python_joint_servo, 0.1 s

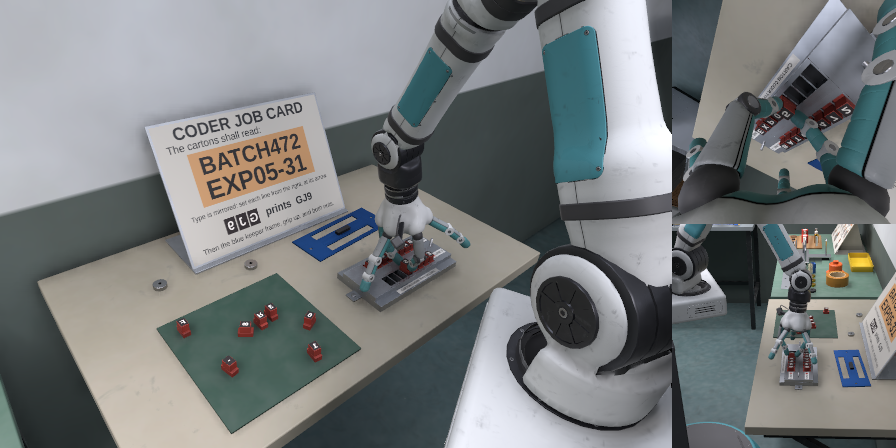R joints 42 24 125 -20 36 15, 330 -311 48, -18 -11 -98, 75 -65 -6, 84, tips 0 -16 147, 112 -36 129, 9 13 148, -69 95 129, -112 -36 129. Torso joints 701. Camera 174 427 604, 33 -77 -55, -90 -43 6
arm.servo_j([0.733, 0.423, 2.175, -0.350, 0.631, 0.266])
arm.gripper.move(0.084)
arm.move_thumb(0.000, -0.016, 0.147)
arm.move_index(0.112, -0.036, 0.129)
arm.move_middle(0.009, 0.013, 0.148)
arm.move_ring(-0.069, 0.095, 0.129)
arm.move_little(-0.112, -0.036, 0.129)
torso.move(0.701)

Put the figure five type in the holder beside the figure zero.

arm.servo_j([0.731, 0.423, 2.176, -0.349, 0.631, 0.268])
arm.gripper.move(0.081)
arm.move_thumb(0.000, -0.015, 0.146)
arm.move_middle(0.008, 0.010, 0.146)
